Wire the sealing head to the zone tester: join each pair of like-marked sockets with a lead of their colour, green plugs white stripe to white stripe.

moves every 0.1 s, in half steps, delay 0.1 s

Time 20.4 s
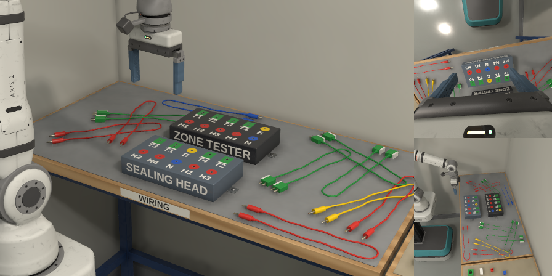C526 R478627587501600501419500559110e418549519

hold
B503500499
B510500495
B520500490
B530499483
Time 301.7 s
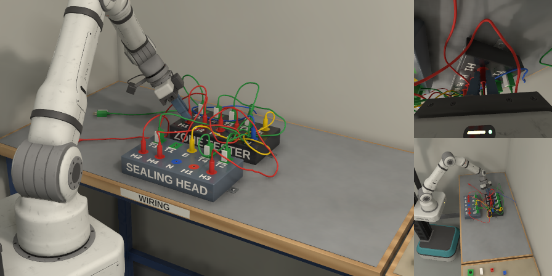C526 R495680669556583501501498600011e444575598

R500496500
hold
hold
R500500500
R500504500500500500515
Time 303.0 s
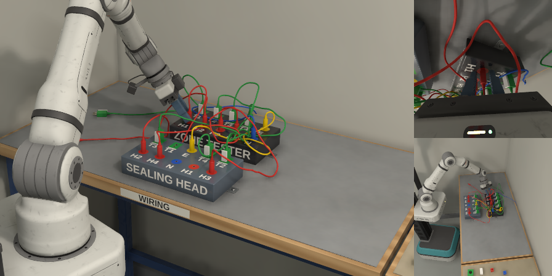C526 R494680669554584501501498600026e444575598

R466422498
R468418504500500503500
R473424508500500507507
R474448515499500518500
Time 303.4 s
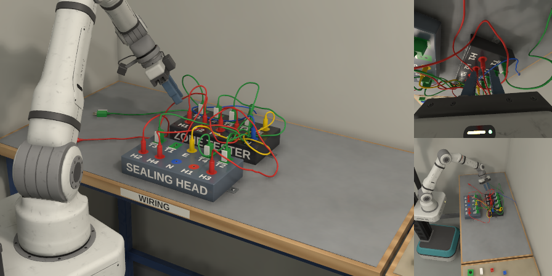C526 R488665669554584501501498600026e440569591

R470472523499500528500
R465494530500500536500
R462506532499498538500
R459514532499498538500
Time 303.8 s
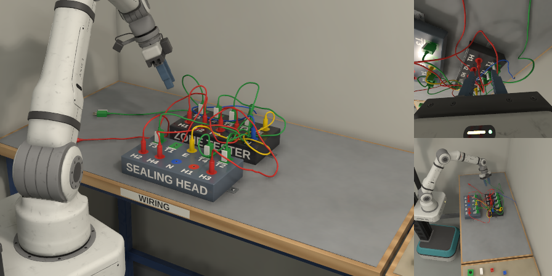C526 R481658674538592501502498600033e441568590

R457520533499498538500
R457524533498500540500
R459528532498500540500
R459532532499498538500
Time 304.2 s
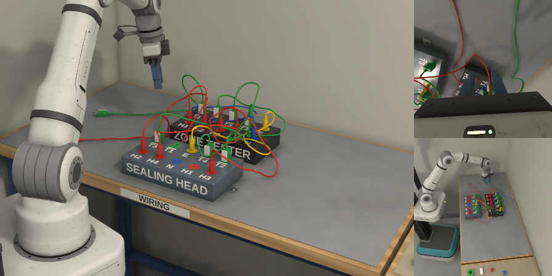C526 R473662681511599500501500600033e444573596

R458532530499498538500
R458530530501500540500
R459530532501500540500
R459530532499498538500
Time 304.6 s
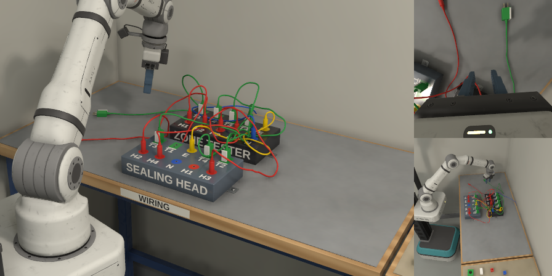C526 R464668687483598500500500600033e449581603

R457528533499498538500
R459528532499500538500
R460526531499500538500
R459526532499498538500
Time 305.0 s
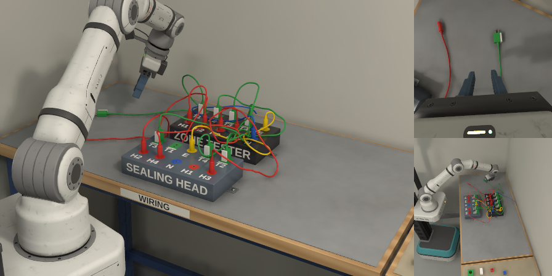C526 R455674694456590499499500600033e453592611

R459526532501498540500
R460526531499500541500
R460526531498500540500
R459526529499500538500
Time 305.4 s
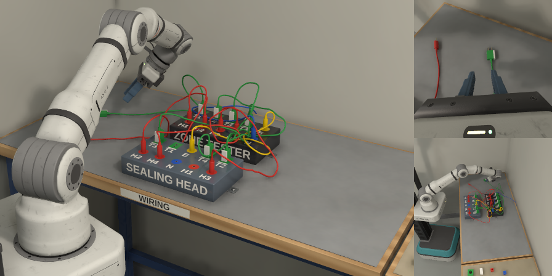C526 R447680701433574498497500600033e457608619

R461526525500498536500
R469520516500500523500
R479516509
R487506503
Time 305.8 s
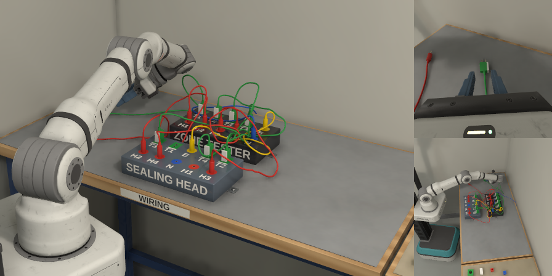C526 R439685706417556497496500600033e459624624

hold
hold
hold
hold
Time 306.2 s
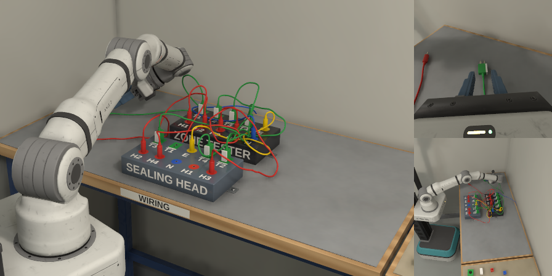C526 R438686707417556497497500600033e458624625

hold
R479510496
R460520493
R454528495
R463530498
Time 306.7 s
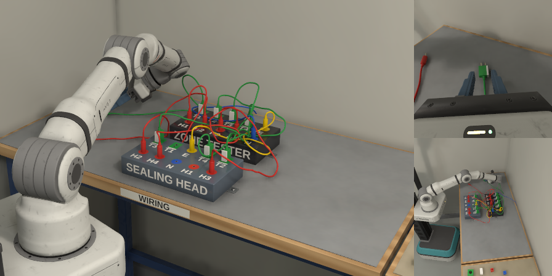C526 R433688706417556497497500600033e456622625

R477526500
R487518500
R496514498
R499510498
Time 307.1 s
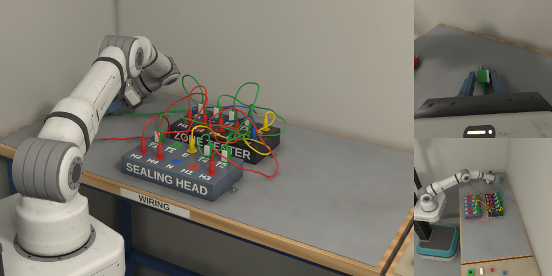C526 R428693706417556497497500600033e454623626

R500506500
hold
hold
R500506500499500498467
hold
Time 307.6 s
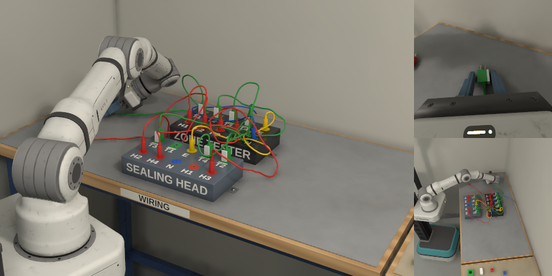C526 R428694706417555498497499600033e454624626

hold
hold
hold
hold
R501492494
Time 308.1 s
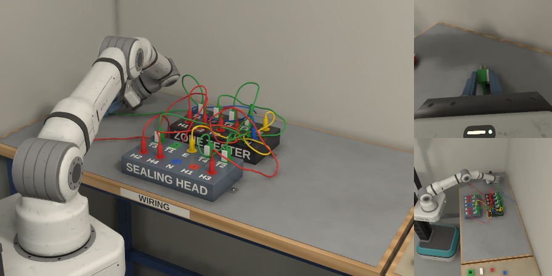C526 R428694706417556498497499600024e454624626

R504476492499498498500
R513452480505492496500
R526438465510486493500
R541438445516478488500
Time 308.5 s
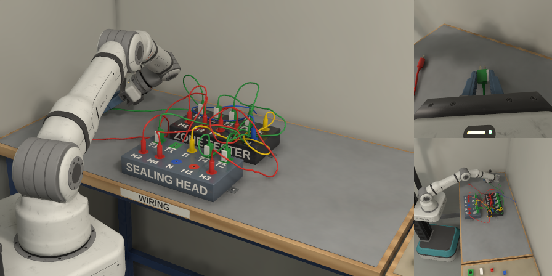C526 R430688703418557496493498600024e454619625

R552446433519474485500
R555452427521472484500
R558454425522472483500
R558454425524472482500
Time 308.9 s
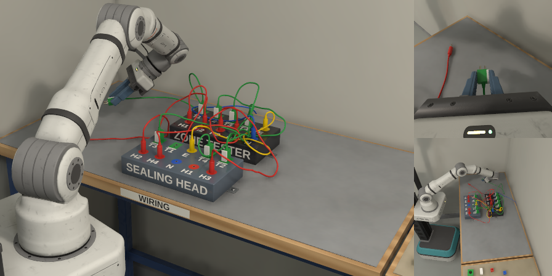C526 R440677689426567491475485596024e456602616

R557452426525474480500
R555454430527478482500
R551458435525480483500
R541468451519484488500
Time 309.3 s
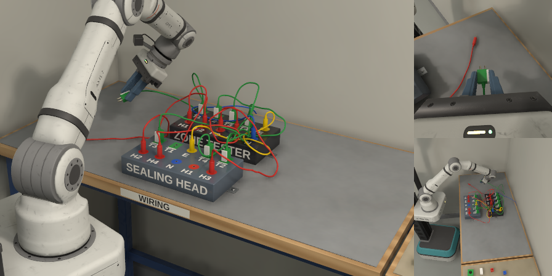C526 R452667674437577493457473586024e456584603

R526480468515484493500
R512490486530462500500
R504496495548436503500
R500500500558422506500
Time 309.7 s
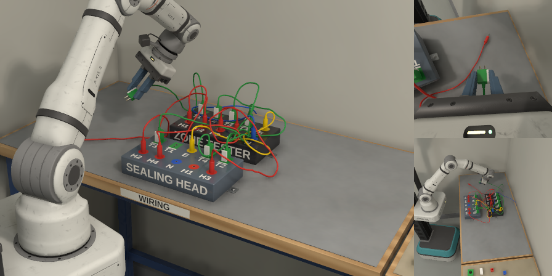C526 R456663668441581495438459567024e456576595

R498500501558418506500
R500500503559418505500
R500500500560420506500
R499500498559420508500
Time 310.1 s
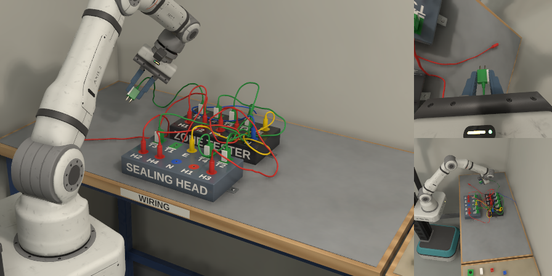C526 R456664668442581495419442501024e456576595

R502498499555424506500
R508492491540448499500
R519484478525474496500
R533470457521484491500
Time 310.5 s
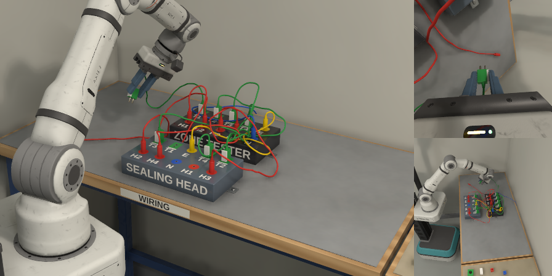C526 R457663667443582496431449448024e456575594

R546462442525484490500
R554458433531482488500
R556464429533482487500
R555476430533482490500
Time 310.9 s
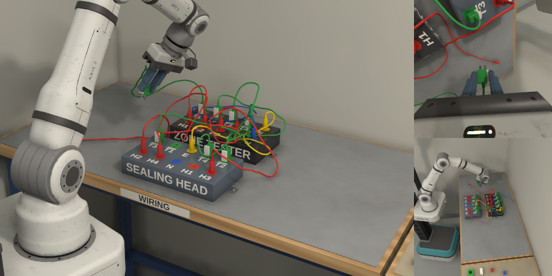C526 R467655655449586506435467431024e455566581

R555488430534482492500
R556496432534482494500
R551504435534482494500
R541526448526486495500
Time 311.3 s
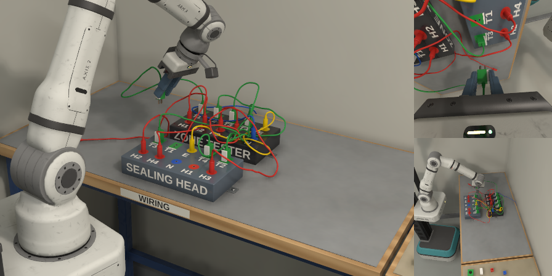C526 R479653640452585521444489418024e455559567

R529552462519490498500
R515578481510494500500
R505592494
R499576498
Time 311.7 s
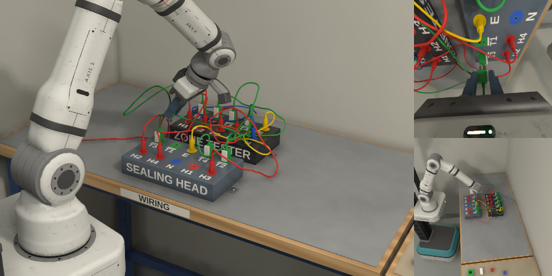C526 R484665633452583528449500414024e460559564

R500550500
R500524500
hold
hold
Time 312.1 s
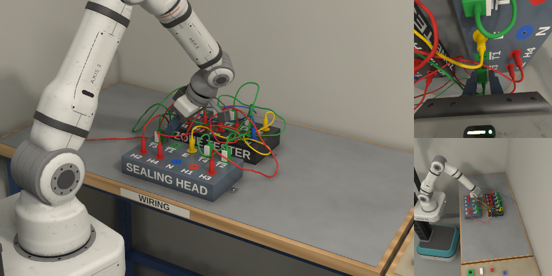C526 R484675633452583528449500414024e464563569

hold
hold
hold
hold
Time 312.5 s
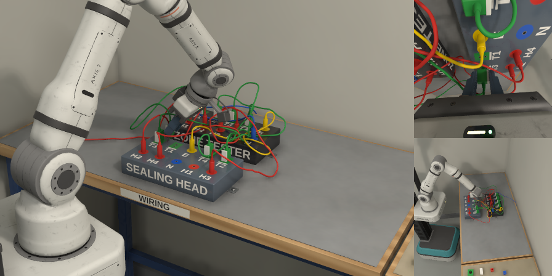C526 R484675633452583528449500414024e464563569

hold
hold
R505504496
R508508494
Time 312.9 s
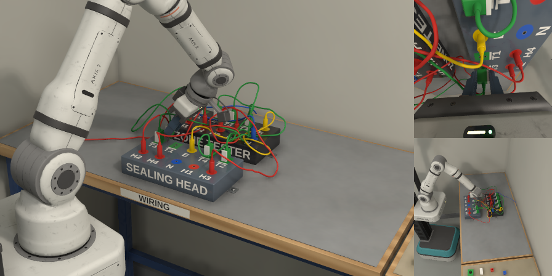C526 R484675633452583528449500414024e464563569

R513508490
R515506486
R513504487
R510502493
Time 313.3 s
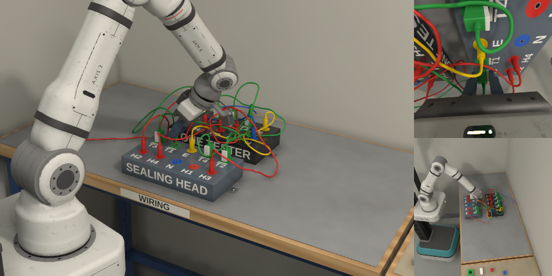C526 R486676631452583528449500414024e466564569

hold
R502500499
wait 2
R500502500
R502506499
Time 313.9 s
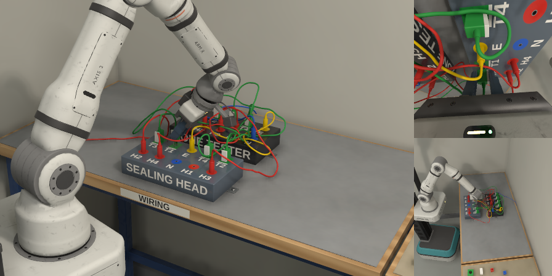C526 R487677630452583528449500414024e467564568

R502508499
R500510500
R500508500
R500510500
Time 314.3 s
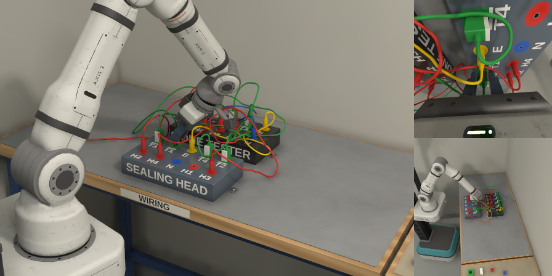C526 R487678631452583529449500414024e468564569

hold
hold
hold
R502512499
R502522499
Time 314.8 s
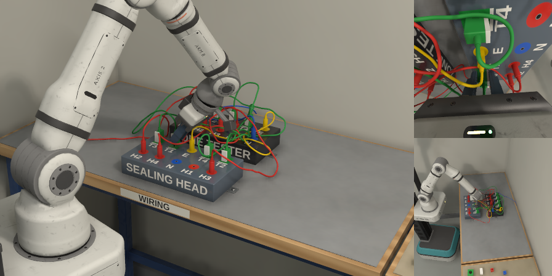C526 R487679631452583529449500414024e468565570

R500526500
R497528500
R496524501
R498522501
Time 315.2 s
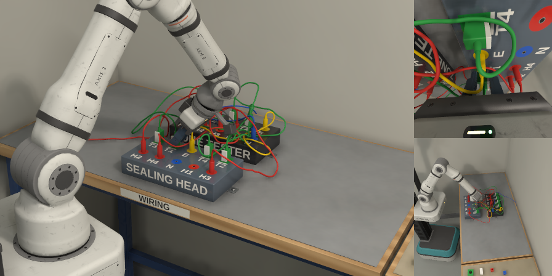C526 R487681631451582530449501414024e469566571

R498510501
R500500500
R502498499
hold
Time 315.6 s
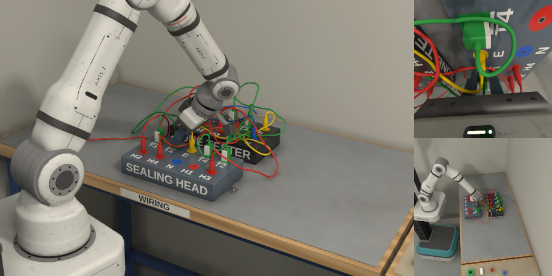C526 R487681631452583529449501414024e469566570

hold
R502502499
R502506499500498500516
hold
hold
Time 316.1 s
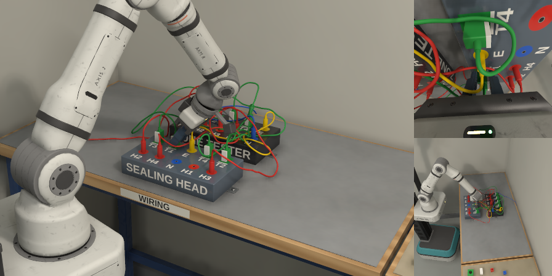C526 R487681631452583529449500414024e469566570

hold
hold
hold
hold
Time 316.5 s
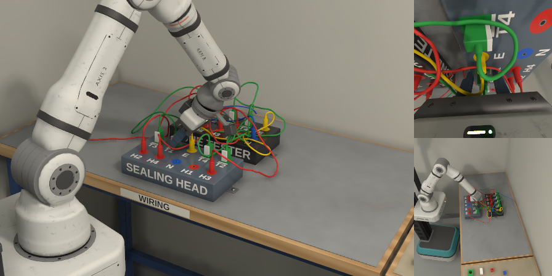C526 R488682630452583528450500414040e469566571

hold
R506484495
R514464492
R521440489
R521426489
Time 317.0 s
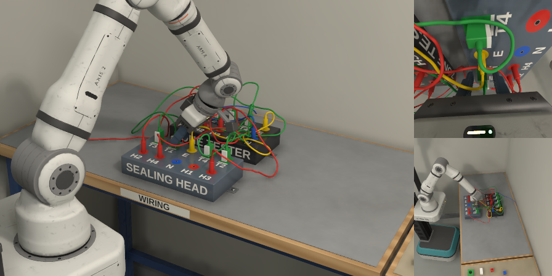C526 R489678630452583528450500414040e468565569

R512416493497502500500
R496420501494502499484
R473438514484504499500
R453462521474506500500
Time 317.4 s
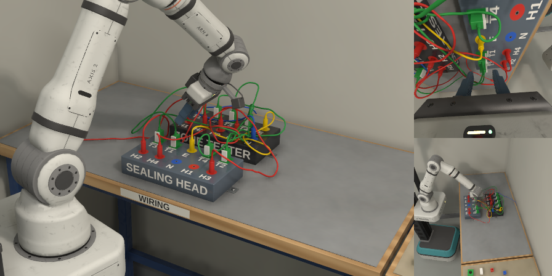C526 R491662628453584527449499414040e462560562

R439482529467508500500
R430492531466510501500
R427496533465510504500
R426496532465510507500
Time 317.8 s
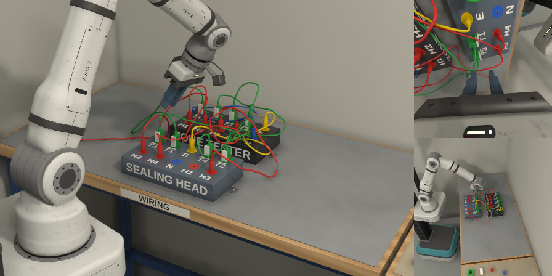C526 R479657634454588512444481419024e456559566

R430496531467510510500
R436496529471510512500
R451496522477506510500
R468496514482510506500
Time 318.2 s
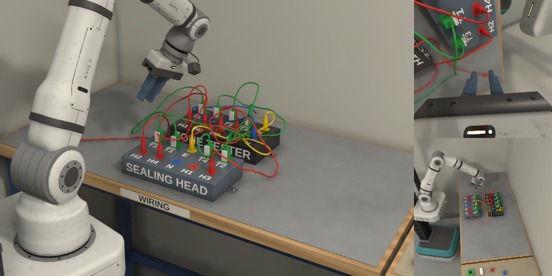C526 R465656640448585494440459431024e453562574

R485498507474534500500
R496500501460562493500
R500500500450576491500
R500500500447580490500
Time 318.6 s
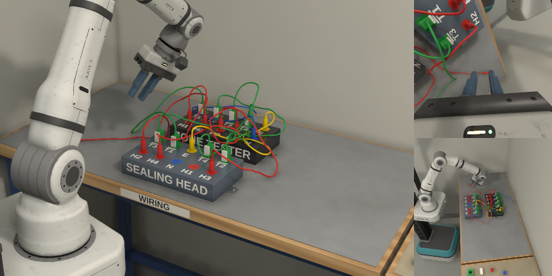C526 R461655642446583490427447457024e453563577

R500500500449580489500
R500500500449578489500
R500498500447578490500
R500500500447580490500
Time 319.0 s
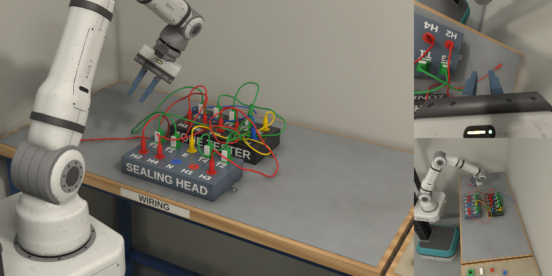C526 R461655643446583490417449524024e453563577

R500500500449580489500
R497500500450574491500
R490502503465548497500
R479508509480520503500
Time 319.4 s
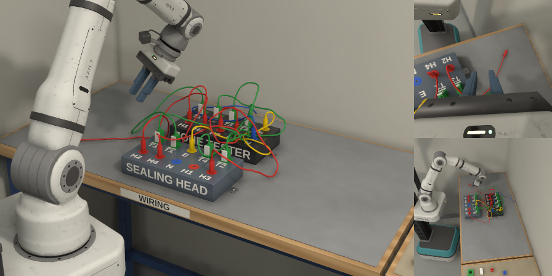C526 R460655643445583490445473579024e453563577

R461516518483510508500
R445526527480510513500
R433534534478514517500
R428540535475516520500
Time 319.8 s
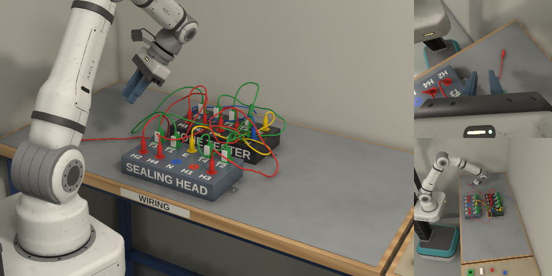C526 R453659646440578485457484589024e453566583

R427544536477518520500
R428548538479520521500
R431554535483522521500
R437562533485520519500
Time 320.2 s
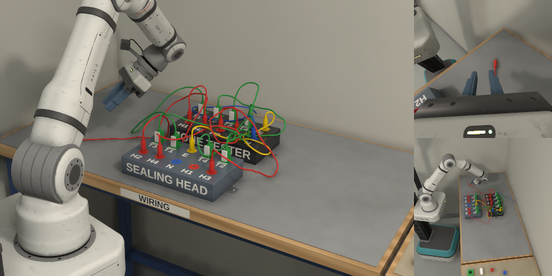C526 R438668654427566481470494595024e453575596

R450568523490516513500
R462568516495510506500
R475550504498506504500
R484534499
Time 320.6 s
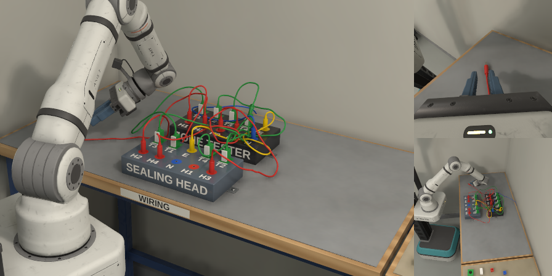C526 R427682660419556484481500598024e453585605

R493516498
hold
hold
hold
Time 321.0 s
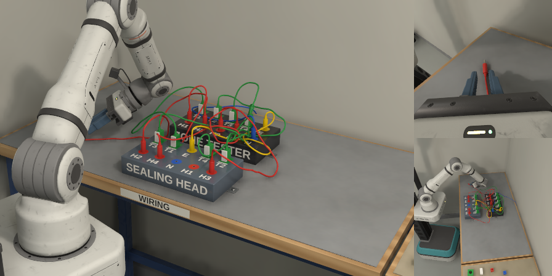C526 R425686660418555485482500598024e453587607

R480510500500502497500
R457520500500504497500
R453526498
R464528495
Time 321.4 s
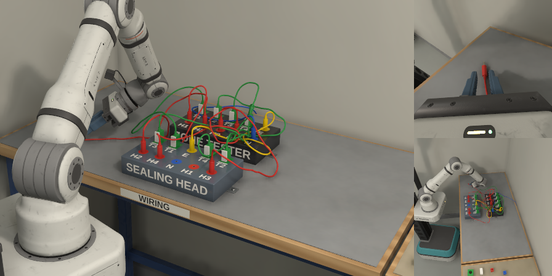C526 R421688660419556487484500599024e450587608

R478526497
R486520498
R493514498
R499510498
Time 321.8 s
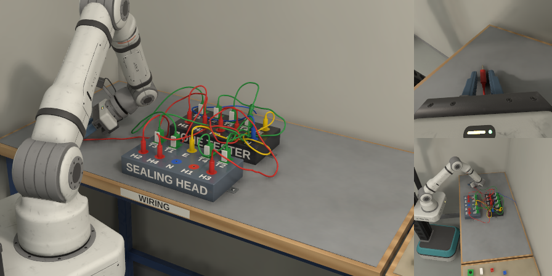C526 R415694659419557487484500599024e448589610

hold
hold
R500504500500500500476
hold
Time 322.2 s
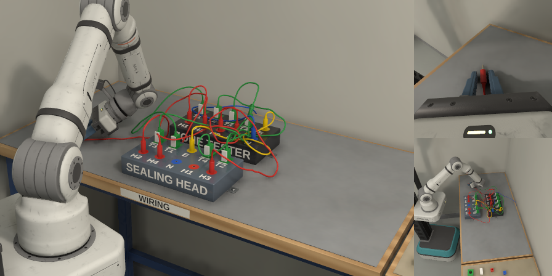C526 R415694659418556487484500599024e448590611

R502504499499500498500
hold
hold
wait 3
R500490497
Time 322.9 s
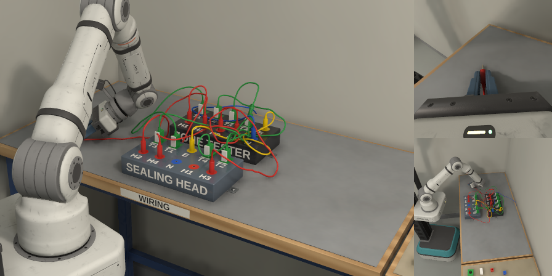C526 R415694659418556487484500599011e448590611

R504472495
R513450490505494496500
R522438483514488495500
R536438475521482491500
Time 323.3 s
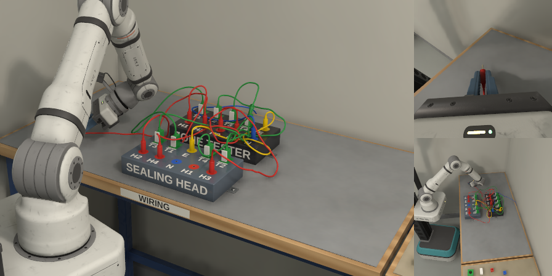C526 R416687658420558486482498598011e448586608

R546442467524476489500
R550446464526474488500
R550448464526474488500
R550452464526474488500
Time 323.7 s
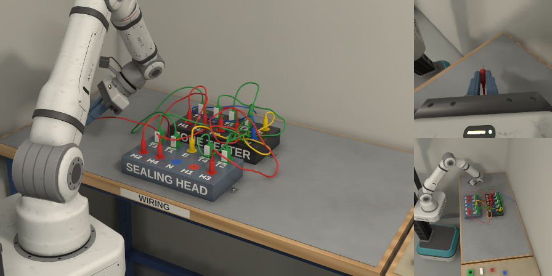C526 R426675651427567485465483592011e448575597

R552454465526474488500
R552458465525474486500
R550460464525474486500
R550462464526472488500
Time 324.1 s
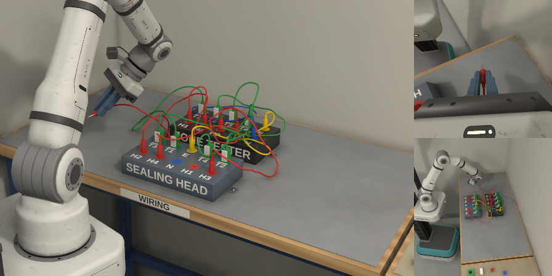C526 R437666643437576486447471579011e448566585

R552466465526472488500
R553466467526474488500
R553468467526474488500
R552470465527474486500
